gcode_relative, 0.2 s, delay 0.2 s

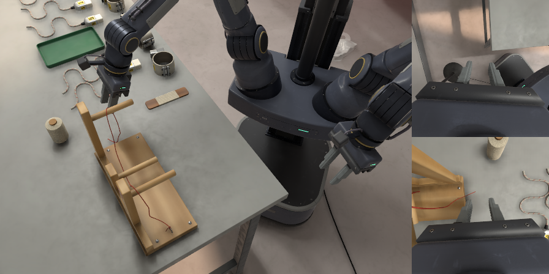R 460 -491 903, 30 -23 -93, -60 -80 0, 36. L 480 136 957, 21 -23 -95, -73 -68 0, 36. Camera 1002 17 1708, -55 -21 -81, -37 93 1

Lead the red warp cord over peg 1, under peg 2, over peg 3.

T1 G91 G1 X-19.0 Y6.5 Z39.4 A-0.1 B-0.3 C2.6 S36.0
